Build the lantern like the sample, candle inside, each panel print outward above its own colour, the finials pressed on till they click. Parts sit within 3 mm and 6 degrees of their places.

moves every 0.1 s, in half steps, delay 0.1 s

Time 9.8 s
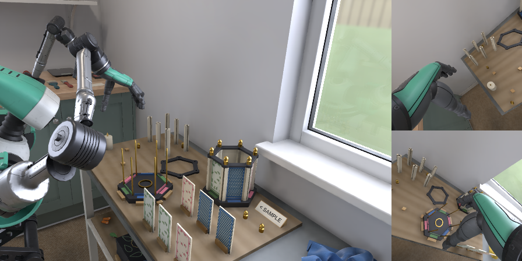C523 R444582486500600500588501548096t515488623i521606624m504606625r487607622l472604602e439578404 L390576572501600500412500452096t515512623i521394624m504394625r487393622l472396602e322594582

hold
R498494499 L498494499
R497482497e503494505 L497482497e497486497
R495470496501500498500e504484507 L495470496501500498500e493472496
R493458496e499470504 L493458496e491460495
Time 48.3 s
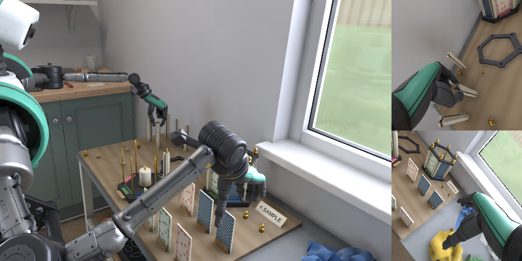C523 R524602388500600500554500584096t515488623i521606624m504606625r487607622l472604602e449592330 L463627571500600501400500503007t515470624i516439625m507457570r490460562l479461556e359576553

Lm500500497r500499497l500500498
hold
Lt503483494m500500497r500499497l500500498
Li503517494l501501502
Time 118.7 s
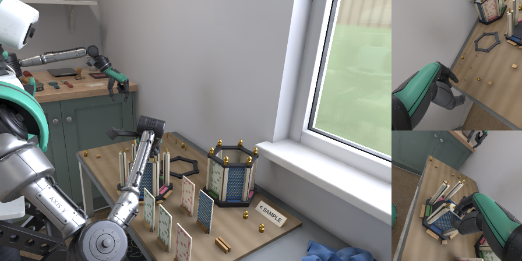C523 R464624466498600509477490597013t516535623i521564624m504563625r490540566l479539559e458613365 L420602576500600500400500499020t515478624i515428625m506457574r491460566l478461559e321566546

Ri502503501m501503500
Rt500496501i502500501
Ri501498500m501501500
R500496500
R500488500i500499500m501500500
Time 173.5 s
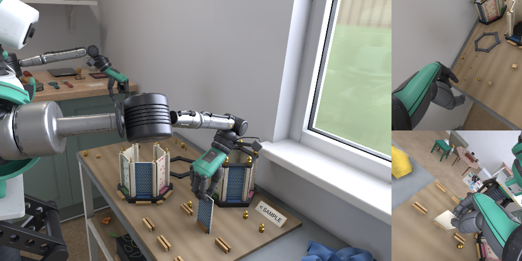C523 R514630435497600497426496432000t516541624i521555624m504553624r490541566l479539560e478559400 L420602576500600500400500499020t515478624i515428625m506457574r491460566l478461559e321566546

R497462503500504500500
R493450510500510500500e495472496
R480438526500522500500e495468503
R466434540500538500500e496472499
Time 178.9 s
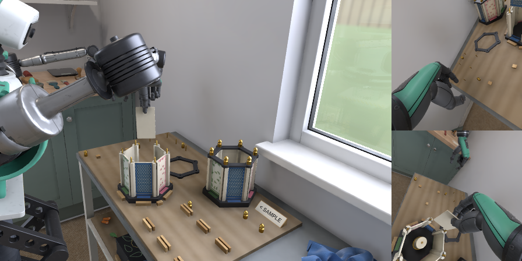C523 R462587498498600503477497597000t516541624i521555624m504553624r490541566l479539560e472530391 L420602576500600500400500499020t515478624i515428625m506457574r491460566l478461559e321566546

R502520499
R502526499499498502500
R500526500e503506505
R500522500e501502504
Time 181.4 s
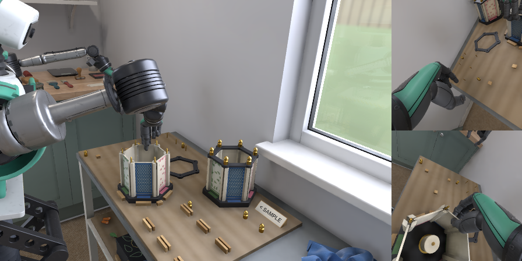C523 R462623500497600498476501597000t516541624i521555624m504553624r490541566l479539560e475543401 L420602576500600500400500499020t515478624i515428625m506457574r491460566l478461559e321566546

hold
Lt500501500i500499500
Lt500508502i500490502
Lt500520501i500478501
Lt500529499i500472499
Lt500527497i500476497
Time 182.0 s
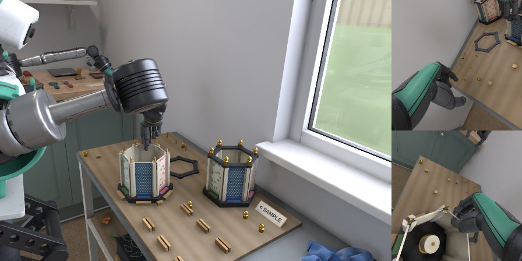C523 R462623500497600498476501597000t516541624i521555624m504553624r490541566l479539560e475543401 L420602576500600500400500499033t515485626i515418627m506457574r491460566l478461559e321566546

hold
hold
hold
hold
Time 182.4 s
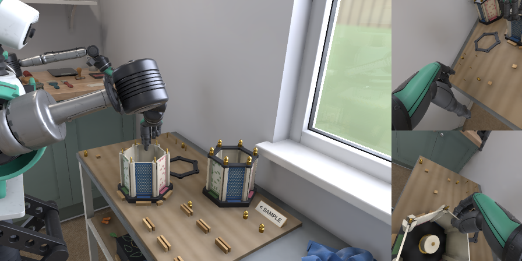C523 R462623500497600498476501597000t516541624i521555624m504553624r490541566l479539560e475543401 L420602576500600500400500499071t515512623i515396624m506457575r491460566l478461559e321566546

Rt500504499i500497499m500499500 L506504493t500495501i500506501
Rt499500500i500499500m500499500 L514510487t500489501i500511501
Rt500499500i500501500m500501500 L526522476496500501500t500487501i500512500
R500498500t500498500i500502500m500502500 L535530466t500488499i500507499
R500490500t500498500i500503500m500503500 L546540455494498500500t500489493i500507491
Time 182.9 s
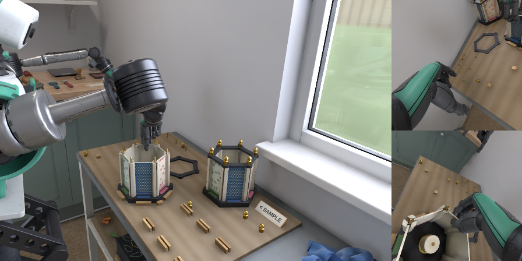C523 R462623500497600498476501597001t516539624i521556624m504554625r490541566l479539560e475543401 L423604573500600499400500499055t515502624i515408626m506457575r491460566l478461559e322565547

R501478498t500497500i500503500m500503500 L555546447492498500500t500488486i500511484
R505460491500502500500t500490500i500509501m500509500 L558548444492498500500t501489484i501511483
R511448482500504500500i501508501m501509500 L558550442492498498500t501491488i502510489
R521444462500508500500i502506501m502508500 L558550442492496498500t499498497i500500499
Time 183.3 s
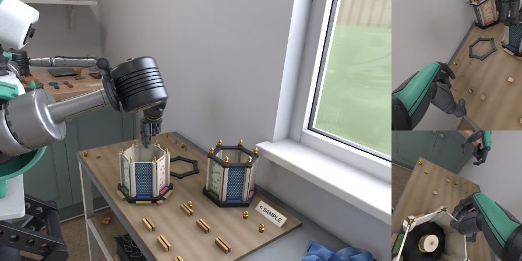C523 R462619499497600498477501597009t516535624i521560624m504558625r490541566l479539560e475541400 L434613563499600493400499498033t516487612i515421611m506457575r491460566l478461559e329562550

R534452441500512500500t499496500i502501500e497468432 L558548442492496498500t500495499i501504499m500500498r499500498l501499499
R546466422500516500500i501500500e495472415 L558548442492498500500t500498499m500499500r499500500l501500500
R551478409498518499500e494482407 L558548444492498500500i501502499
R555488401498518499500e491492402 L558548444492498498500t501498499i500501500m500500501r500500501l500500501
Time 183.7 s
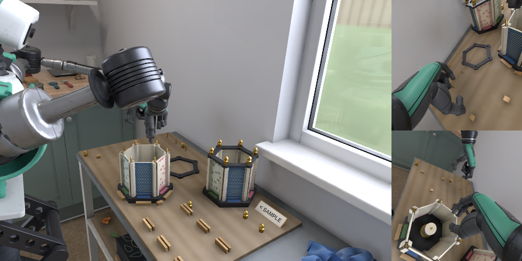C523 R469609488497600499485500599023t515528624i523566625m506566625r490541566l479539560e474535386 L447624551500599488400499496025t516481608i517426608m506457573r490460565l479461559e341559552

R555492401498520499500e490510397 L558548444492496498500t500497499i500503499m500500499l500500499
R555492401499520498500e489530395 L558550444492496498500t500499500i499500500m500501500l500499500
R555492401499520498500e484542396 L557550446492498498500l501500500
R557492402500520500500e479550400 L555552447494498498500m500500501l500500501
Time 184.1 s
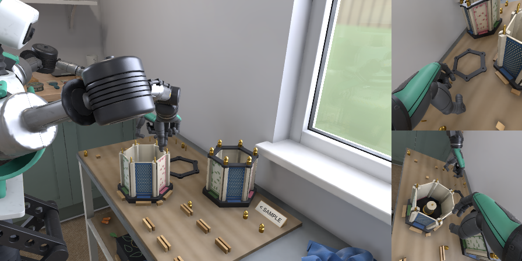C523 R481607465498600500501500600023t515527624i523566625m506566625r490541566l479539560e471539359 L461636538501598481400500494022t516479606i517427607m506457574r490460566l479461559e360559553

R557492402500520500500e473556407 L552554450494498498500
R556494400498520499500e466546417 L543552458494498498500
R556494400496520499500 L532546468496498499500
R555490401499520498500 L522532481498498499500
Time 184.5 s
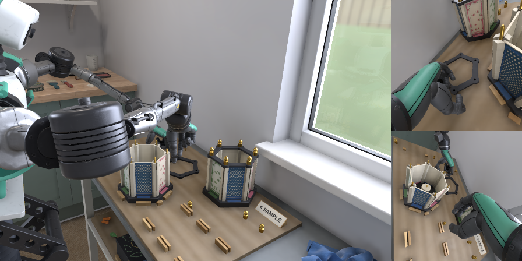C523 R491606447497600501514500599024t515527624i523566625m506566625r490541566l479539560e466547344 L471646529501597477400500493023t516480607i516426608m506456575r490460566l478461560e372562551

R555492401499520498500 L512524489498498499500
R555492401498522499500 L506510495
R555492401498522499500
R554492401498520499500
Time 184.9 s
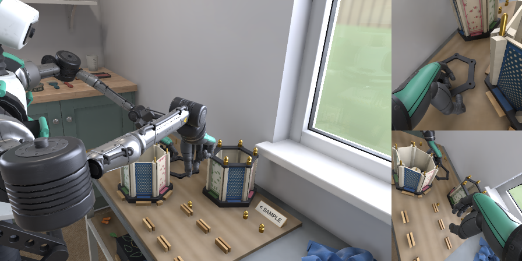C523 R503604427498600501528500596024t515527624i523566625m506566625r490541566l479539560e457556331 L474651526502597475400500492023t516480607i516426608m506456575r490460566l478461560e377564550

R554490401498520499500
R554492401498520499500
R555492403499520498500
R549494410499518498500
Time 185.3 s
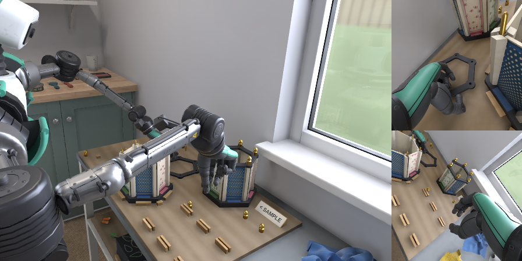C523 R515603403499600501544500590024t515527624i523566625m506566625r490541566l479539560e448564323 L474651526502597476400500492023t516480607i516426608m506456575r490460566l478461560e377564550

R544494421498516499500
R531494442498512499500
R519496464498508499500
R509496484
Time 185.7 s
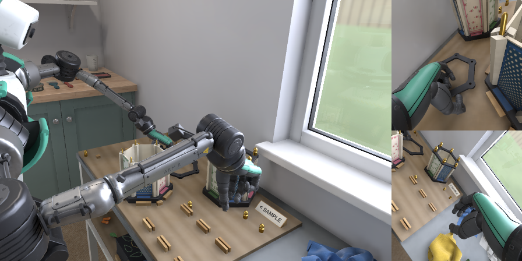C523 R523602390499600501552500585024t515527624i523566625m506566625r490541566l479539560e446566321 L474651526502597476400500492023t516480607i516426608m506456575r490460566l478461560e377564550

hold
hold
R499500502
hold
hold
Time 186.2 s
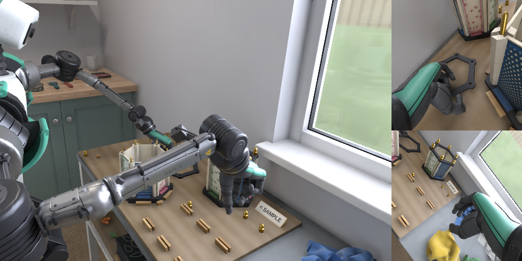C523 R524601388500600500553500584024t515527624i523566625m506566625r490541566l479539560e445566321 L474651526502597476400500492023t516480607i516426608m506456575r490460566l478461560e377564550

L501514502t501495500i501505500
L501530502
L503538503498500499500i501505500
L503534503i500505500
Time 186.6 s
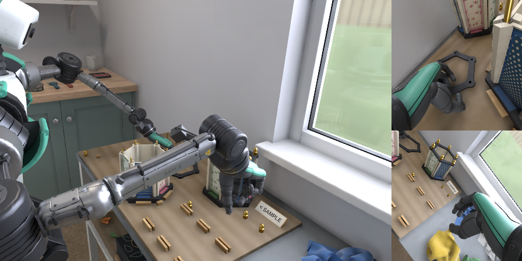C523 R524602388500600500553500584024t515527624i523566625m506566625r490541566l479539560e445566321 L474655526502597475400500492017t517476607i517430608m506456575r490460566l478461560e377566550

L501520502t500499500i500505500
Lt500499500i500505500
Lt500497500i501505500
Lt500496500i501505500
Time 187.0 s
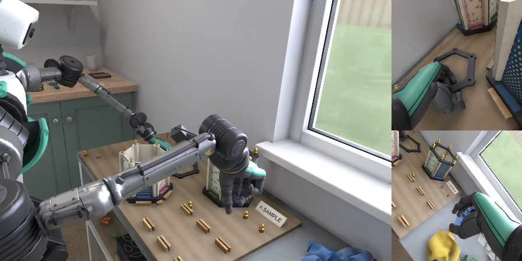C523 R524601388500600500553500585024t515527624i523566625m506566625r490541566l479539560e445566321 L475658527502597475400500492013t518474607i518436608m506456575r490460566l478461560e379569549

Lt500496500i501505500
Lt500496500i500505500
Lt500496500i500505500
Lt500498499i500503499m500500499
Lt501492496i502508495m500500497r500500498l501500498
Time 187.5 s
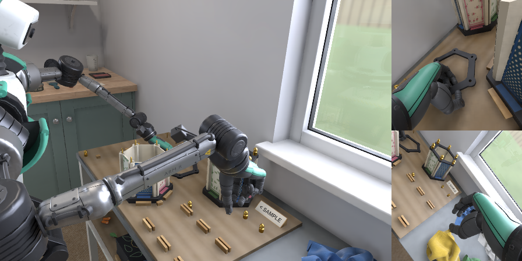C523 R524602388500600500553500584024t515527624i523566625m506566625r490541566l479539560e445566321 L475658527502597475400500492007t518470607i518441609m506456574r490460566l478461560e379569549

Lt501486493i503514491r500500497l501500497
Lt501484492i503515490m500500497
Lt501483491i503518489m500500497r500500497l501500497
Lm500500497l502503500
hold
